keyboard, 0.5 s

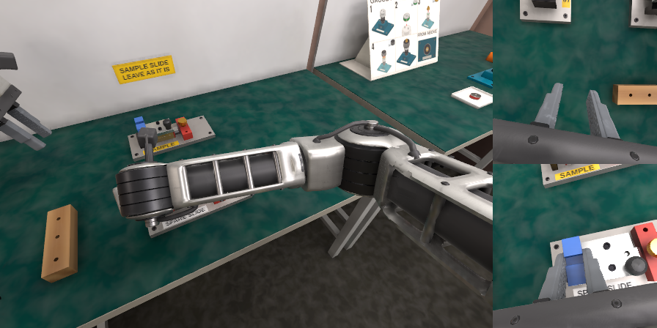R -180 388 293, -28 76 58, 90 0 44, 22. L -440 322 382, 33 94 9, 26 0 -97, 33. Base. Camera 1285, 0 73 69, 100 0 0

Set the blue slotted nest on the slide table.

R> f4 z15
